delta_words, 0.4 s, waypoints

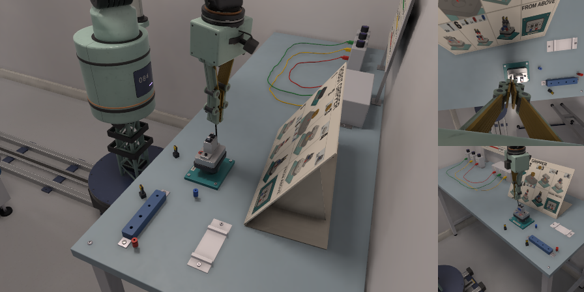R 1 455 719, -5 100 4, -63 0 -78, 3. Camera 629, 1 61 79, 100 -2 0

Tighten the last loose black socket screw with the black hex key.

R up 5 away 1 ccw 29 close 3
